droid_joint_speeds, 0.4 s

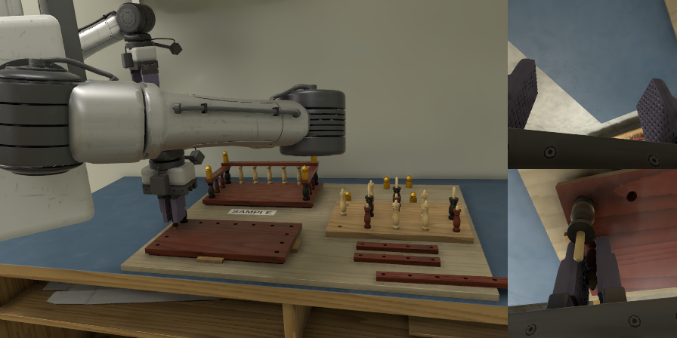R joints 81 1 -99 123 77 -87 78, 259 79 61, 0 0 -100, 71 -71 0, 11. L joints 153 85 -127 129 111 -106 46, 321 404 293, 0 0 -100, 0 -100 0, 94. Torso joints 261. Base. Camera 24 -777 379, 43 86 -26, 88 -46 -8

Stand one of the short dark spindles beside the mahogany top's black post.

[-0.03, 0.00, -0.03, -0.02, -0.04, 0.02, -0.01, 0.77, 0.00, 0.00, 0.00, 0.00, 0.00, 0.00, 0.00, 0.00, 0.000, 0.000, 0.000, 0.000]
